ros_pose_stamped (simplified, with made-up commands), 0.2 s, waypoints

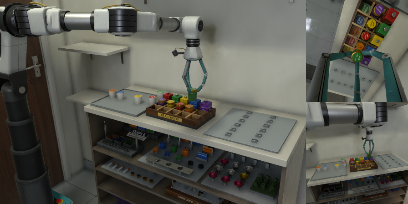R 477 -681 157, -1 1 -100, 99 -17 -1, 34, tips 0 -22 199, 21 12 199, -20 12 199. Base. Camera -708 -1269 604, 77 53 -36, 55 -83 -4
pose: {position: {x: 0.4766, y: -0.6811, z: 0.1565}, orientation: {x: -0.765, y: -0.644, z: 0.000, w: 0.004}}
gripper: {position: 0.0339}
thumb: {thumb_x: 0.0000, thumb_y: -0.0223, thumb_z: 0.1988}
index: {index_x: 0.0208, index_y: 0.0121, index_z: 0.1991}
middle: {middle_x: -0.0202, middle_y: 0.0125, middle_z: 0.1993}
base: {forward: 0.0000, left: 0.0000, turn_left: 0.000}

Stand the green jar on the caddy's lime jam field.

pose: {position: {x: 0.4829, y: -0.7125, z: 0.1545}, orientation: {x: -0.765, y: -0.644, z: -0.004, w: 0.003}}
gripper: {position: 0.0194}
thumb: {thumb_x: 0.0000, thumb_y: -0.0075, thumb_z: 0.1945}
index: {index_x: 0.0023, index_y: 0.0012, index_z: 0.1924}
middle: {middle_x: -0.0021, middle_y: 0.0012, middle_z: 0.1927}
base: {forward: 0.0000, left: 0.0002, turn_left: 0.000}
